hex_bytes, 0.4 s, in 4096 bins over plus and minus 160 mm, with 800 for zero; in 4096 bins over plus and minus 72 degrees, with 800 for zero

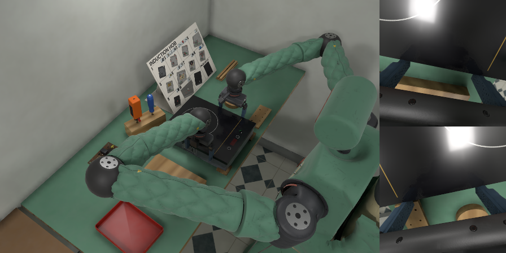R 207 1211 1169, 1 100 1, -83 0 56, 110. L 46 1213 926, 1 100 -2, 83 -2 -56, 110. Base. Camera 1289, 0 75 66, 100 0 0

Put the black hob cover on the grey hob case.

7FF7FB87D80080080000080C80287C800800800028800800800
